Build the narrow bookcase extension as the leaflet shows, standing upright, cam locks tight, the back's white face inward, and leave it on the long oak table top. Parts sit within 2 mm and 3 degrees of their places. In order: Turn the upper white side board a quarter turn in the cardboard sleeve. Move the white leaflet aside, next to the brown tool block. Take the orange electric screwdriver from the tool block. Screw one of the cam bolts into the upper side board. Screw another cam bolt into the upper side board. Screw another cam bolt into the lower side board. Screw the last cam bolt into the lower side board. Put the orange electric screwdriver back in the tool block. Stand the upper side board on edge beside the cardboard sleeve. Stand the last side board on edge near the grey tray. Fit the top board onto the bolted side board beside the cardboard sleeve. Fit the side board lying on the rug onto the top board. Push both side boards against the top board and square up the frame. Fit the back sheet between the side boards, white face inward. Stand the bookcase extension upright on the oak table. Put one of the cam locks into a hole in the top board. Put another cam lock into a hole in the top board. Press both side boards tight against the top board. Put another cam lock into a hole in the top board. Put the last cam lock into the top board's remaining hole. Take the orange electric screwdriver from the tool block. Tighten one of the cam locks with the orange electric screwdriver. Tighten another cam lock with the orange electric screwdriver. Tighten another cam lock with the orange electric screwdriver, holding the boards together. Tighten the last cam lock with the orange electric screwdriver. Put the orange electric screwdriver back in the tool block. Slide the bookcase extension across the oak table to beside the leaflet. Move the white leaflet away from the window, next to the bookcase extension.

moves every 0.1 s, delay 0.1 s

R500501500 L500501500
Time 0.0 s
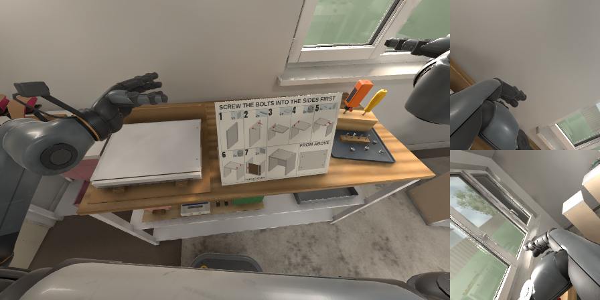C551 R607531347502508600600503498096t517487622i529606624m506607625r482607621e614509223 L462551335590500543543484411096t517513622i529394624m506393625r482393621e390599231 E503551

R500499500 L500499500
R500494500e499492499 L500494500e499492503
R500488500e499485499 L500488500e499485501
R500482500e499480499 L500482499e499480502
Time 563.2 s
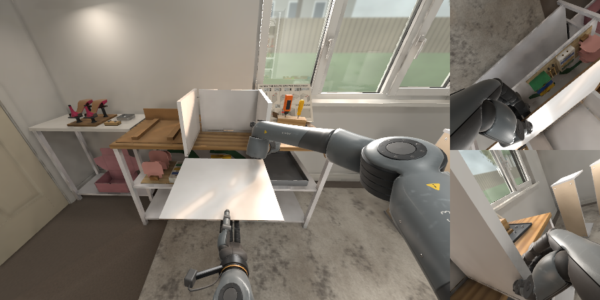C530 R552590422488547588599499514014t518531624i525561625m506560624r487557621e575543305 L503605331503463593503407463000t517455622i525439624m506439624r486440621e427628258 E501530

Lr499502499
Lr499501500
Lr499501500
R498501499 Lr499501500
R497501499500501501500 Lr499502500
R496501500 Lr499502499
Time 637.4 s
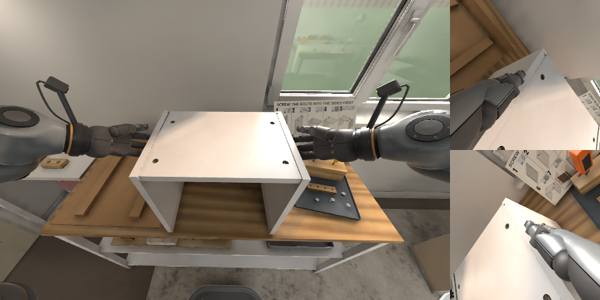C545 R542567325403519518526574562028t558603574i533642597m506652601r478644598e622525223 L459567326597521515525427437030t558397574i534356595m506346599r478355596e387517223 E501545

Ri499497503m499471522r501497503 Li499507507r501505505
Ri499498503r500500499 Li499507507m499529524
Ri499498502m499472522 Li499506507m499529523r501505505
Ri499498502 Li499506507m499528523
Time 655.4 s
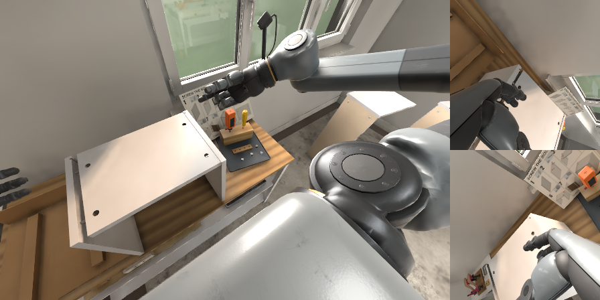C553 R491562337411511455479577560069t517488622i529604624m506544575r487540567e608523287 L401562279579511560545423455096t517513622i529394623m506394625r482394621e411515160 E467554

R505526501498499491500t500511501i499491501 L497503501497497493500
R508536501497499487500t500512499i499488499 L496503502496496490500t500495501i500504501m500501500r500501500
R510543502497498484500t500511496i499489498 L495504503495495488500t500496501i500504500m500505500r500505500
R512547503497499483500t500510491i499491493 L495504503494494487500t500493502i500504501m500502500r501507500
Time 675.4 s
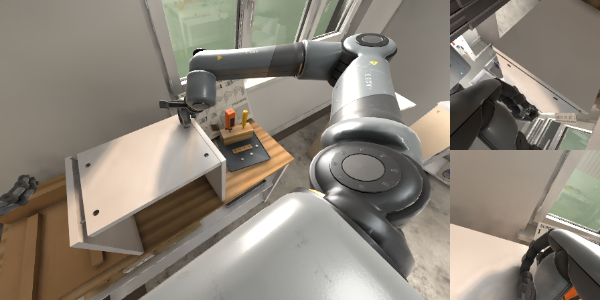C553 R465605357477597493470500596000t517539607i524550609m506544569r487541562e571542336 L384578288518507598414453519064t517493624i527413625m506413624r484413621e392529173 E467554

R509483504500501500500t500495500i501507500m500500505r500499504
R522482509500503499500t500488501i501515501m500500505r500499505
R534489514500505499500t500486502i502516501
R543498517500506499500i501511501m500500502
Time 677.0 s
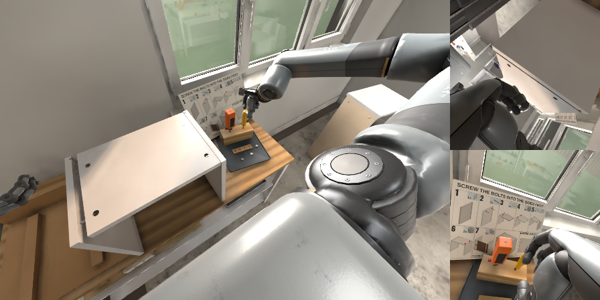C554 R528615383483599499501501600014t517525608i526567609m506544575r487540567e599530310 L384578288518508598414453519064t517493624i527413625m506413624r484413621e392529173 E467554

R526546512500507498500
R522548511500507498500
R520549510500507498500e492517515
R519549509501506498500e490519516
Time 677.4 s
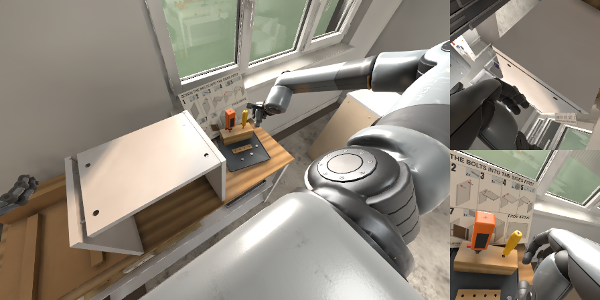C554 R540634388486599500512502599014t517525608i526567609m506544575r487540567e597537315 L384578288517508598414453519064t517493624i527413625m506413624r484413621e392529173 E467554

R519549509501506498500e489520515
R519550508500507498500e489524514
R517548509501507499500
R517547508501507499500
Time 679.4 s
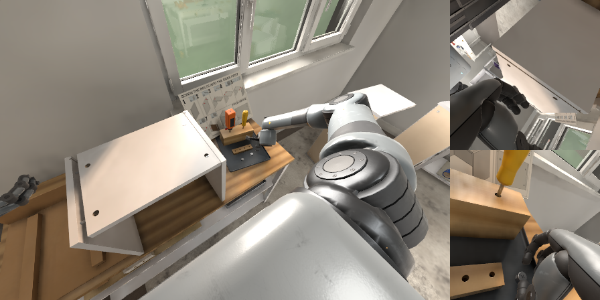C554 R553689396491600502531501595013t517526608i526567609m506544575r487540567e580571328 L384578288518508598414453519064t517493624i527413625m506413624r484413621e392529173 E467554

hold
hold
Rt500502500i500497500
Rt500504500i499495500
Ri499495500
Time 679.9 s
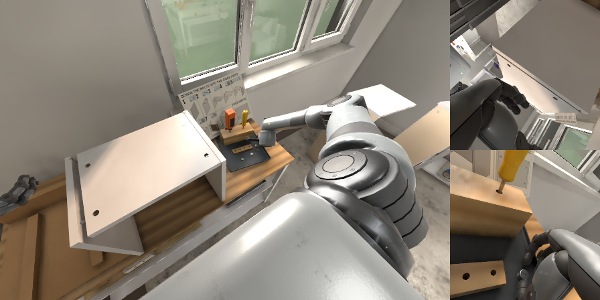C554 R553690396491600502531501595012t517527608i526566609m506544575r487540567e579572328 L384578288518508598414453519064t517493624i527413625m506413624r484413621e392529173 E467554

Rt500503500i499495500
Rt500502500i499495500
Rt500502500i499495500
Rt500502500i499495500
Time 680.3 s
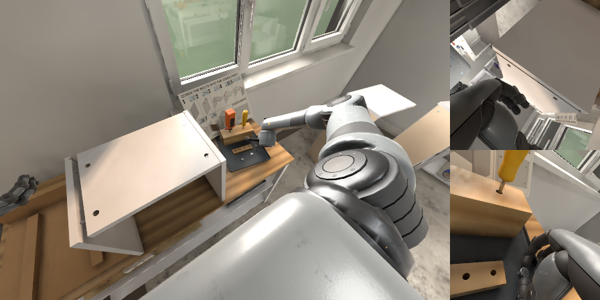C554 R553690396491600502531501595005t517531608i525560609m506544575r487540567e579572328 L384578288518508598414453519064t517493624i527413625m506413624r484413621e392529173 E467554

Rt500499499i500499499
Rt501501498i500497497m500500498r500500499
R500501500t501504497i500496496m500500497r500500497
Rt501505498
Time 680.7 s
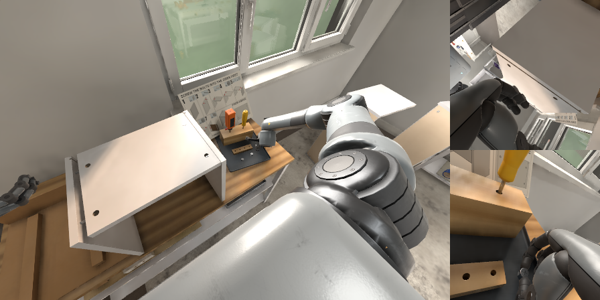C553 R553690396491600502531500595004t517530607i525557609m506544575r487540567e579572328 L384578288518508598414453519064t517493624i527413625m506413624r484413621e392529173 E467554

Rt501506498i500495498m500500497r500500497
Rm500500497r500500497
Rm500500497r500500497
Ri500494498m500500497r500500497
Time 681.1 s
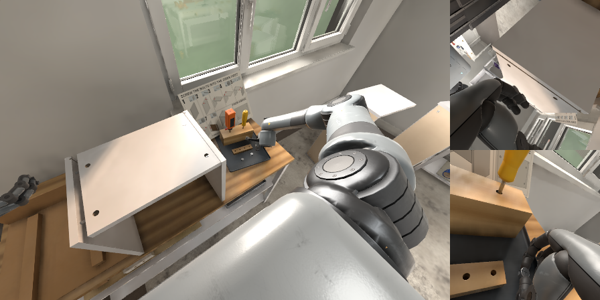C554 R553690396491600502531501595002t517532607i525556608m506544571r487540563e580572328 L384578288518508598414453519064t517493624i527413625m506413624r484413621e392529173 E467554

R500500500t501506499m500500497r500500497
R500492500500501500500
R500482500500502500500m500500497r500501497
R499471498500504500500
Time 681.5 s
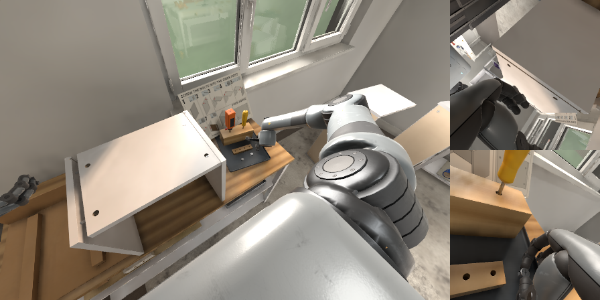C554 R553688396491600502532501595002t517532607i525556609m506544567r487540559e580571328 L384578288518508598414453519064t517493624i527413625m506413624r484413621e392529173 E467554

R497462494500506500500
R493456490500508500500m500501498r500501499
R490453487500509500500
R489452485499510500500
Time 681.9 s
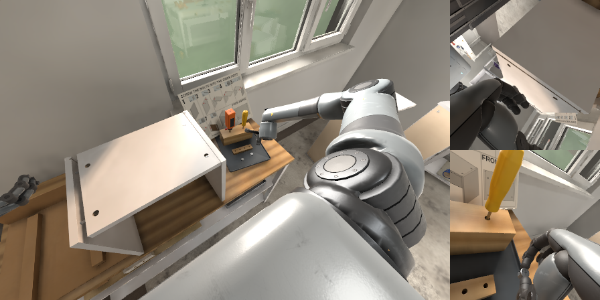C554 R551672394491600504540500592002t516532607i525556609m506544565r487541557e586560327 L384578288518507598414453519064t517493624i527413625m506413624r484413621e392529173 E467554

R489451485499510499500
R488451485499510499500
R488451485499510500500
R489451485499510500500
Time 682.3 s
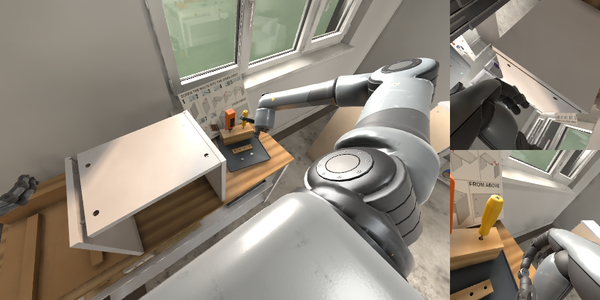C554 R546650388492600505553500585002t516532607i525556609m506545564r487542557e591548323 L384578288518507598414453519064t517493624i527413625m506413624r484413621e392529173 E467554

R488451484500509500500
R488451484500510500500
R487451483499510500500
R485453481499510500500
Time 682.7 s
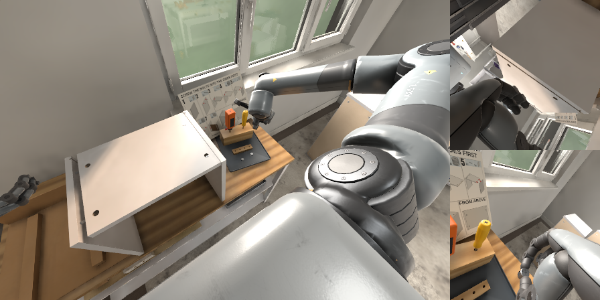C553 R541628381493600507565500576002t516532607i525556609m506545564r487542557e594538319 L384578288518507598414453519064t517493624i527413625m506413624r484413621e392529173 E467554

R483456479499511499500
R480459476499512499500
R477463472499512500500e490494508
R474469468500512500500
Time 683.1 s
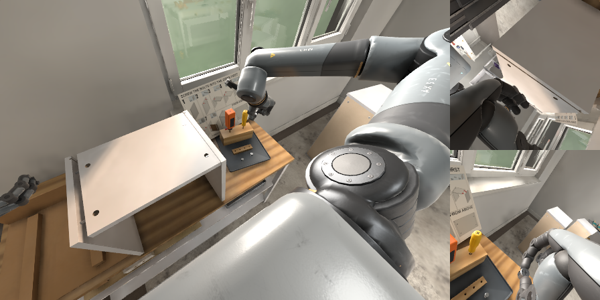C553 R533608372494600507577500564002t516532607i525556609m506545564r487542557e594534318 L384578288518507598414453519064t517493624i527413625m506413624r484413621e392529173 E467554

R471474465500512500500
R469481463499512500500
R467487462499512500500e469505525
R466493460499511500500e462495524
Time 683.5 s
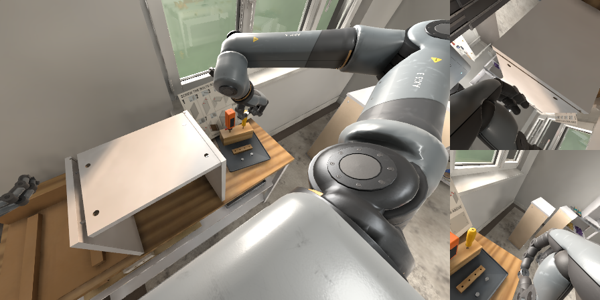C553 R521596357495600508587500549002t516532607i525556609m506545564r487542557e586535325 L384578288517507598414453519064t517493624i527413625m506413624r484413621e392529173 E467554

R465496459499511500500e456483521
R466497458500511500500e453481518
R467497458500511499500e450482515
R467497458499510499500e448480510
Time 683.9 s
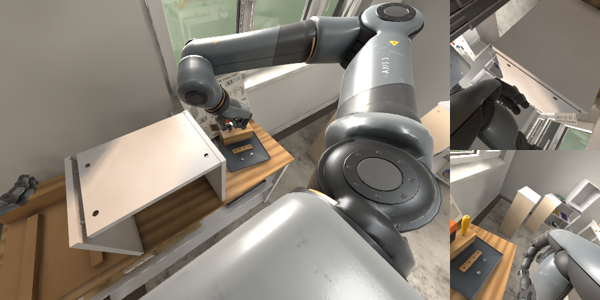C554 R507593339496600509594501534002t516532607i525556609m506545564r487542557e568531334 L384578288517508598414453519064t517493624i527413625m506413624r484413621e392529173 E467554

R468499460499510500500e448476503
R472505465499510500500e453478499
R477511471499508500500e460484497
R484514480499506501500e471487495
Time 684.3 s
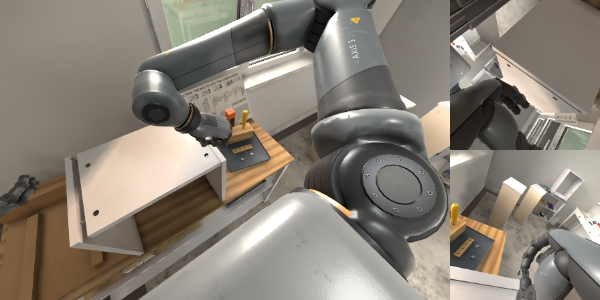C554 R494593323499600509598500520002t516532607i525556609m506545564r487542557e547522337 L384579288517508598414453519064t517493624i527413625m506413624r484413621e392529173 E467554

R491514489500504501500e481489495
R496509495e491493497
Re498497498
hold
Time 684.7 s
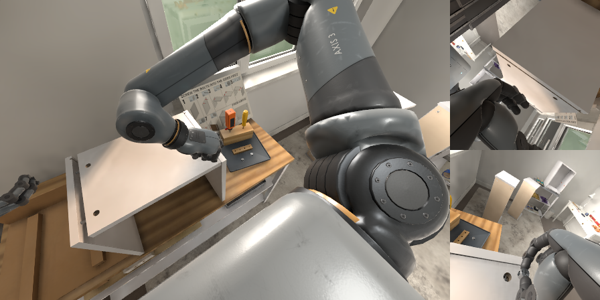C553 R489598317499600510599500514002t516532607i525556609m506545564r487542557e537519335 L384579288517507598414453519064t517493624i527413625m506413624r484413621e392529173 E467554

hold
R499505504
R499510508
R499512508
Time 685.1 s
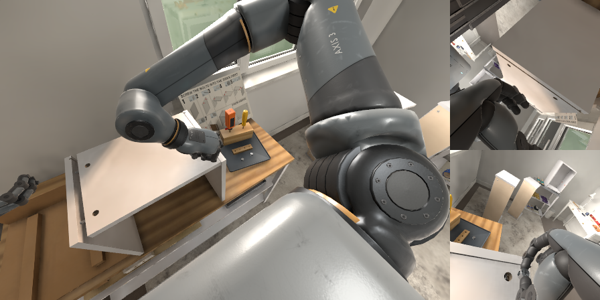C553 R488598317498600509599500514002t516532607i525556609m506545564r487542557e537519335 L384578288518507598414453519064t517493624i527413625m506413624r484413621e392529173 E467554

R499511507t502505498i499493496r500501500
R499509504
R500508501
hold
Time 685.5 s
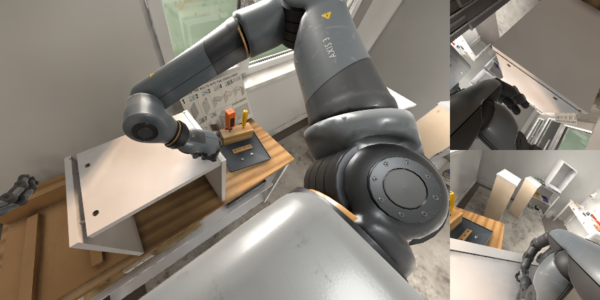C554 R488602320499600509599500514002t517532607i525556609m506545564r486543557e536521336 L384578288518508598414453519064t517493624i527413625m506413624r484413621e392529173 E467554

hold
R500501500
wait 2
R500503500
R500504500
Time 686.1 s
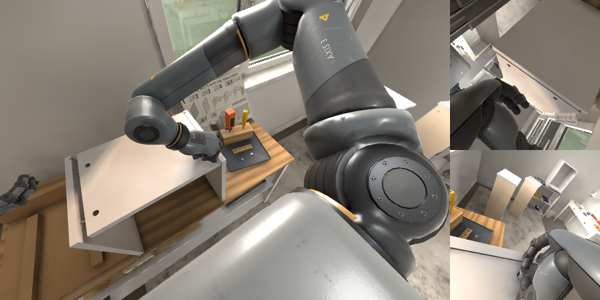C554 R488603320499600509599500514002t517532607i525556609m506545564r486543557e536521336 L384578288518508598414453519064t517493624i527413625m506413624r484413621e392529173 E467554

R500504500
R500504500
hold
hold
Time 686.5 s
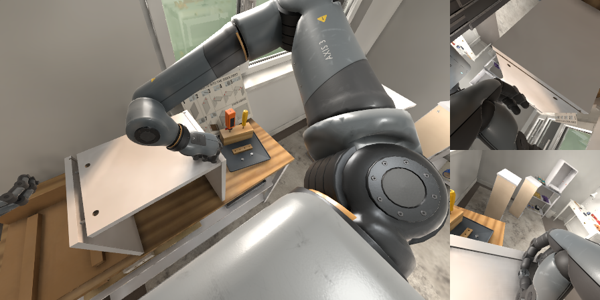C553 R488605320499600509599500514002t517532607i525556609m506545564r486543557e536522336 L384578288518508598414453519064t517493624i527413625m506413624r484413621e392529173 E467554

R500502500
R500501500
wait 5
R500502499
hold
hold
hold
Rt501505498i499495497
Rt501504499i500496498
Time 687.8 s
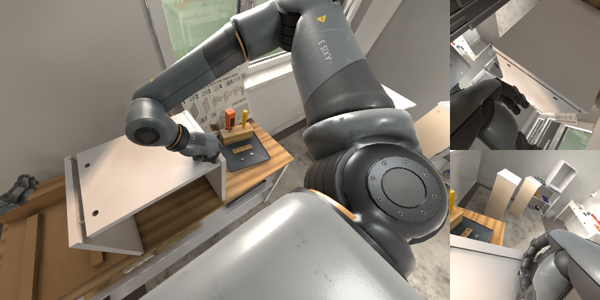C554 R488605320499600509599500514002t517532607i525556609m506545564r486543557e535522336 L384578288518508598414453519064t517493624i527413625m506413624r484413621e392529173 E467554

hold
hold
Rt502503499
Rt501503499i500497498m500499501r500500501
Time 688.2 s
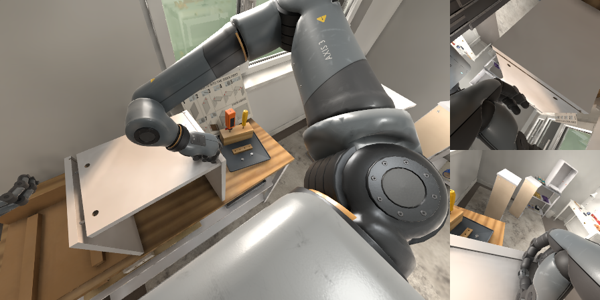C554 R488605320499600509599500514003t516531607i525556609m506545564r486543557e535522336 L384578288518508598414453519064t517493624i527413625m506413624r484413621e392529173 E467554

hold
Rm500499502r500499502
hold
hold
Rt501503499
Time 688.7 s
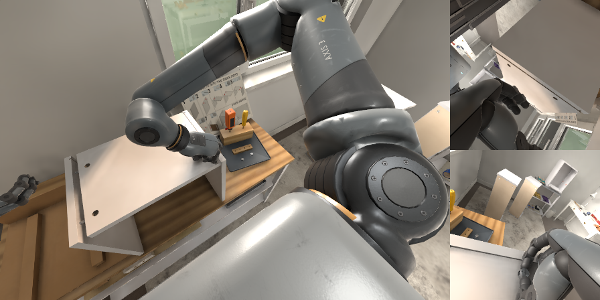C553 R488605320499600509599500514002t517531607i525556609m506544566r487542559e535522336 L384578288518508598414453519064t517493624i527413625m506413624r484413621e392529173 E467554

hold
Rm500500501
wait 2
R500501500499504501500
R500501500499510501500
R500502500500514501500
R500502500500515502500
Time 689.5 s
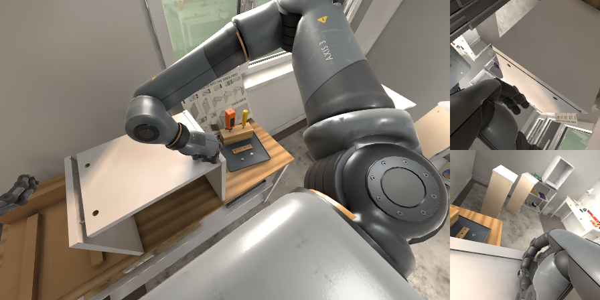C553 R488604320499600509600501507002t517531607i525556609m506544567r487542559e536523337 L384578288518507598414453519064t517493624i527413625m506413624r484413621e392529173 E467554

R500501500500515502500
R501501500500515502500
R501502500499516502500
R500502500499516501500
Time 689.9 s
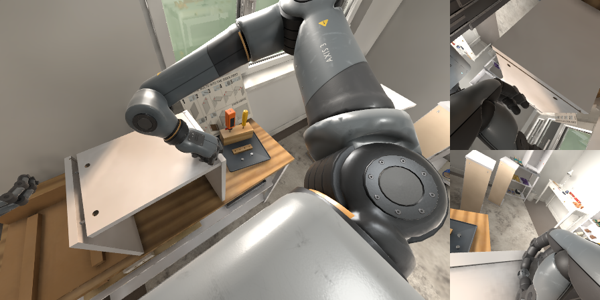C553 R488604320498600509599503484002t517531607i525556609m506544567r487542559e538524337 L384578288518508598414453519064t517493624i527413625m506413624r484413621e392529173 E467554

R500502500500515501500
R500501501500515502500
R500501500500515502500
R500502499500515502500
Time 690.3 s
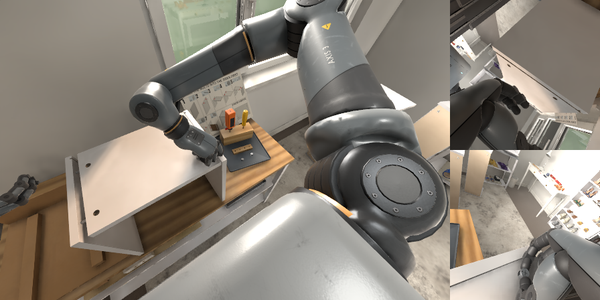C554 R488605320499600509592505462002t517531607i525556609m506544567r487542559e541526338 L384578288518508598414453519064t517493624i527413625m506413624r484413621e392529173 E467554

R501502500499515502500
R501501500499515501500
R500501500500515501500
R500502500500515502500
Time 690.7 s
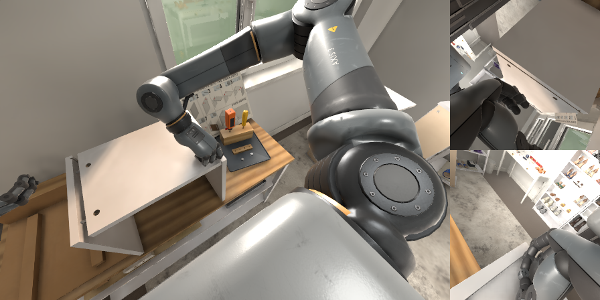C553 R488605320498600509581506441002t516531607i525556609m506544567r487542559e545527338 L384578288518508598414453519064t517493624i527413625m506413624r484413621e392529173 E467554

R500502500500515502500
R501501500499515501500
R501501500499512501500
hold
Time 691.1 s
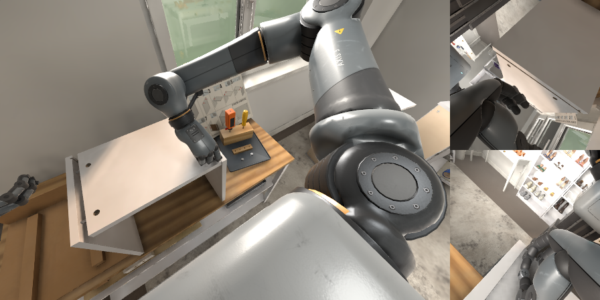C553 R488605320499600509565508425002t516531607i525556608m506544567r487542559e549528338 L384578288518507598414453519064t517493624i527413625m506413624r484413621e392529173 E467554

hold
hold
R500502499500502500500
R501502500500512501500
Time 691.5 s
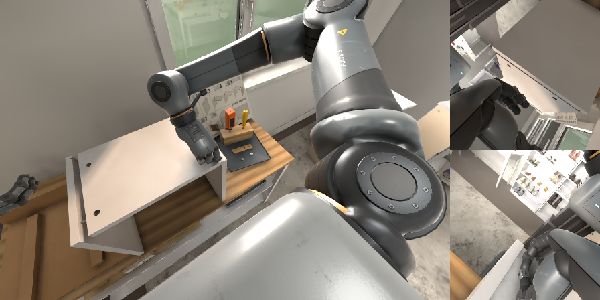C554 R488605320499600509561508421002t516531607i525556609m506544567r487542559e551528338 L384578288518508598414453519064t517493624i527413625m506413624r484413621e392529173 E467554

R501502500500523503500
R501501500500527503500
R502501500500518502500
hold
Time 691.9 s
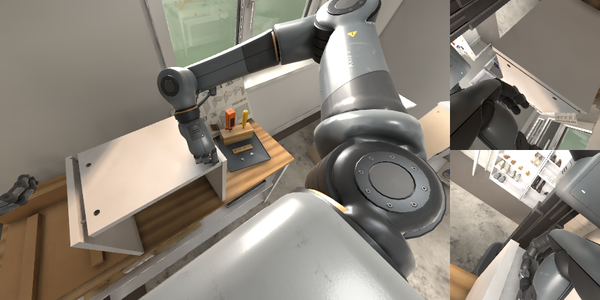C554 R488605320498600509537509408003t516531607i525556608m506544567r487542559e557529337 L384578288518508598414453519064t517493624i527413625m506413624r484413621e392529173 E467554

R500502499
hold
Rt501503499i500498499e506518503
Rt500501500i500499500e508531505
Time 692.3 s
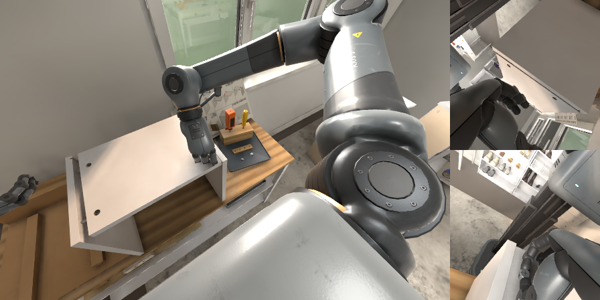C553 R488605320498600509532509406003t516531607i525555608m506544567r487542559e558529337 L384578288518507598414453519064t517493624i527413625m506413624r484413621e392529173 E467554

Rt500499500i500501500
Rt500499500i500502500
Rt500498500i500503500
Rt500498500
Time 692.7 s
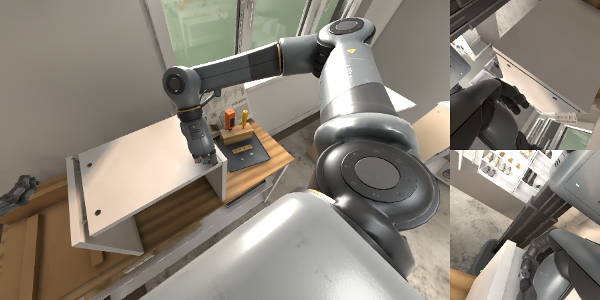C554 R488605320498600509532509406004t516529607i525556608m506544567r487542559e560538338 L384579288518508598414453519064t517493624i527413625m506413624r484413621e391529173 E467554

Ri500503501
hold
Rt500501500
Ri500503501
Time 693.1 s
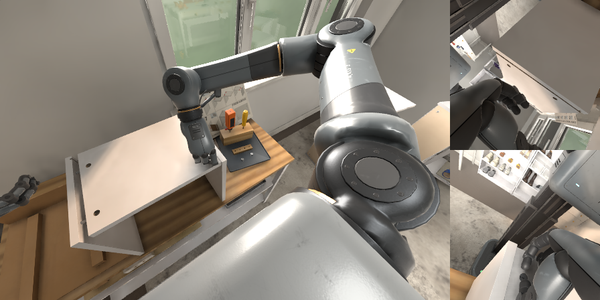C553 R488605320499600509532509406007t515527607i525558608m506544567r487542559e560538339 L384579288518508598414453519064t517493624i527413625m506413624r484413621e392529173 E467554

hold
Rt500501500
hold
R500500500t502502500i500503501m500500508r500498508 Lt500501500
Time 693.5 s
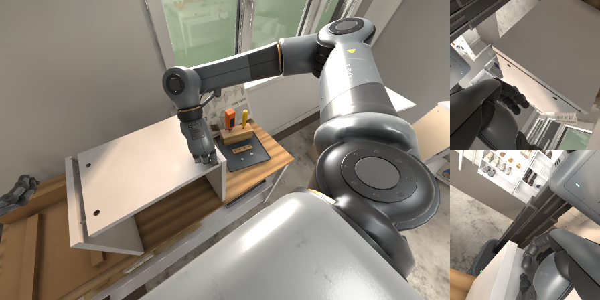C553 R488605320499600509532509406006t516529608i525559608m506544567r487542559e560538339 L384579288518507598414453519064t517493624i527413625m506413624r484413621e392529173 E467554

R501493500t502503500m500500506r500499506 L500502500499499498500t500497500i500502500m500501500
R501485500500499500500i500500501m500500507r500499507 L500503500497499496500t500499500i500501500r500501500
R502483503500494498500i500498500m500500502r500500502 L500505500495498493500t500497500i500501500
R504485507501488497500t501503498i500496498m500500499r500500499 L499506500494498491500t500500499i500501500m500502500
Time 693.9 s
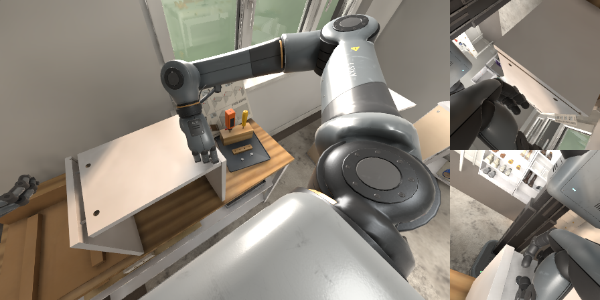C554 R488600320498600509534509406004t517531608i525561609m506544574r487540566e561536338 L384579288517510598412457519062t517492624i527414625m506413624r484413621e391529173 E467554

R505491509502484496500t499500500i500499500m500500501r500500501 L498507500493497490500t500497500m500501500r500501500
R505496510503483495500t500502499i500498499m500500501r500501500 L498508500491497489500t499500500m500502500r500502500
R506497510503482495500t500500501i500500501r500500501 L499508500491497487500t500497500i500501500m500501500
R506498510502482495500 L500508500491497487500t500494500i500503500m500502500r500502500
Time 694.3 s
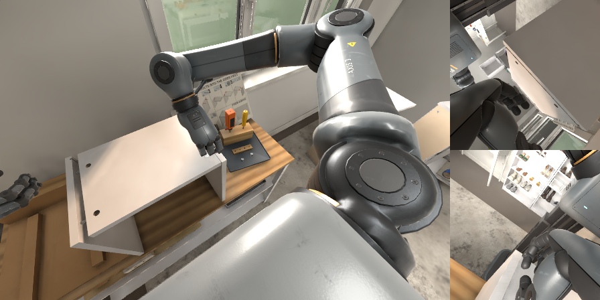C554 R491596324502599512555509417002t517533607i525558608m506544575r487541566e557534339 L383582288515519597405474519059t517491624i527415625m506415625r484415621e390532174 E467554

R506498510502482495500t500502500i500498500m500500499r500500499 L500508500490497488500t500500499i500500499m500501500
R506498510503482495500t500504500i500498500m500501500r500500501e492489499 L500508500490497488500t500497500i500503500m500502500r500501500
R506499510503481495500t500502499i500498499m500500499r500499500e489479496 L499507500491497487500t500503500i500501500m500501500
R506499511503481495500t500501500i500499500m500500501r500500501e489474494 L500507500491498487500i500501500
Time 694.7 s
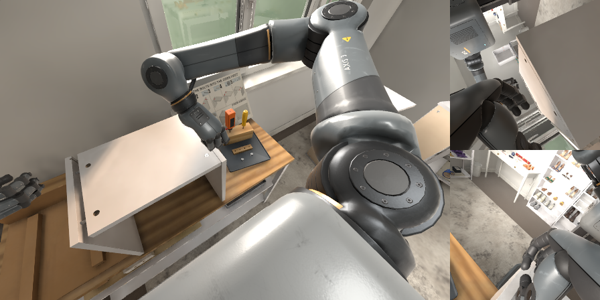C554 R494595329505599516577507436000t517535607i525557608m506544574r487540566e553532339 L383586288515530594402496517055t517488623i527417625m506416625r484416621e388535176 E467554

R506499511503482496500e492475493 L500508499490498488500
R505500511502482496500t500502499i500498499m500500499r500500499e493477493 L501508499490498488500
R505502512502482497500t500503501i500497501m500499500r500500501e493477492 L501507500490498488500
R505502514503482497500t500504501i500496501m500499500r500500501e496481493 L501506500490498489500
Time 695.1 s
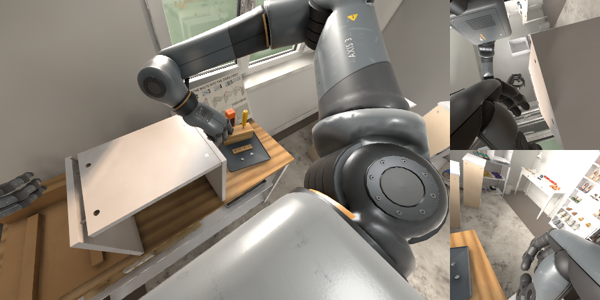C553 R496594334506598521592503461000t517536607i525555608m506544574r487540566e549522336 L383589287519540590402517513056t517490624i527417624m506417625r484416621e386539178 E467554

R504503515504481498500i500496501m500500501r500500501e500489495 L502507500490498488500
R503504515504481498500t500504500e503494497 L501507500490499488500
R502505516503482499500t500501499i500498499m500501500r500500499e505496497 L502507500489499488500
R501506518503482500500t501504498i500496498m500500498r500500497e507496497 L502506500489499489500
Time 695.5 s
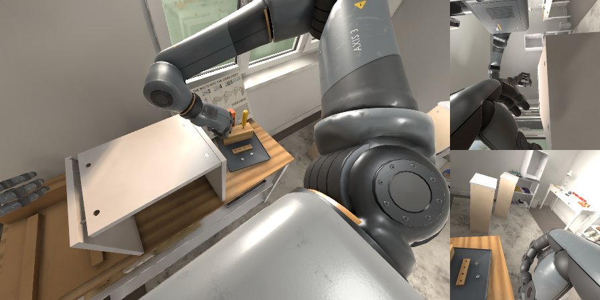C553 R498595341502596527599502488000t517540608i524552609m506544575r487540567e548517334 L384592287525550583407536507056t517490624i527417624m506417625r484416621e385542180 E467554

R501507519503481500500t500502498i500497498m500500497 L502506500489499489500
R501508519504481501500t500502499m500500497r500500497 L502506500489499489500
R500509519504482501500m500500497r500500497 L503506499490499489500
R500508519504482501500m500500497 L503505499490500489500
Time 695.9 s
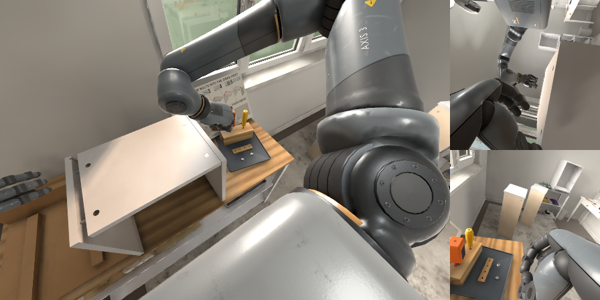C554 R498598349493595531599502517000t517540607i524551609m506544572r487540564e551516334 L385594287533558574414552498056t517490624i527417624m506417625r484416621e383545182 E467554

R500508519503481501500m500500497r500501498 L502505500489500489500
R500508519503481501500 L502505500489500490500
R501508520503482501500 L503505500489500490500
R500508519504482501500 L503504500490500490500
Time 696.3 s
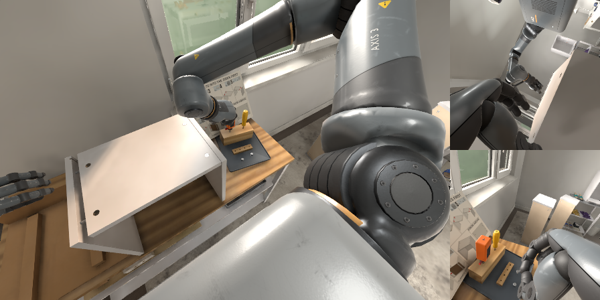C554 R497601358483593532590502544000t517540607i524551609m506544569r487541562e557516333 L386596286543563564424564488056t517490624i527417624m506417625r484416621e382548184 E467554

R500509517504482501500 L503504500490500490500
R499510514503482501500 L502504500489500490500
R498512511503482502500e517502495 L503504500488501490500
R498515508502482502500e515501495 L504505501489501490500
